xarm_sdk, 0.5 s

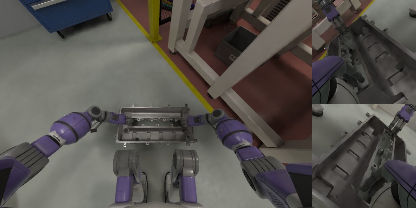R 393 -234 115, 3 0 -100, 0 100 0, 64, tips 15 7 124, 21 86 125, 4 87 125, -12 87 122. L 400 223 133, 0 0 -100, -1 100 0, 92, tips 15 7 124, 21 -100 125, 4 -100 125, -13 -100 122. Base. Head 0 69. Camera 263 0 858, 36 0 -93, 0 -100 0
right.set_servo_cartesian([393.4, -233.9, 114.9, 179.9, 1.9, -179.9])
right.set_gripper_position(571)
right.move_thumb(14.7, 7.2, 124.3)
right.move_index(21.0, 86.5, 125.4)
right.move_middle(4.1, 86.9, 125.2)
right.move_ring(-12.2, 87.3, 121.8)
left.set_servo_cartesian([400.2, 222.8, 132.9, -179.8, 0.1, -179.6])
left.set_gripper_position(812)
left.move_thumb(15.1, 6.5, 124.4)
left.move_index(21.1, -99.9, 125.3)
left.move_middle(3.8, -100.4, 125.0)
left.move_ring(-12.5, -100.4, 121.8)
base.move(0.0, 0.0, 0.0)
head.move(0.0, 68.8)

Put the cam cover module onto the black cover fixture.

right.set_servo_cartesian([393.5, -234.5, 79.1, 179.9, 1.9, -179.9])
right.set_gripper_position(569)
right.move_thumb(14.8, 7.1, 124.3)
right.move_index(21.0, 86.1, 125.5)
right.move_middle(4.1, 86.7, 125.2)
right.move_ring(-12.2, 87.1, 121.8)
left.set_servo_cartesian([400.3, 222.4, 97.1, -180.0, 0.3, -179.5])
left.set_gripper_position(815)
left.move_thumb(14.9, 7.2, 124.5)
left.move_index(21.2, -100.4, 125.6)
left.move_middle(3.8, -100.8, 125.0)
left.move_ring(-12.5, -100.6, 122.0)
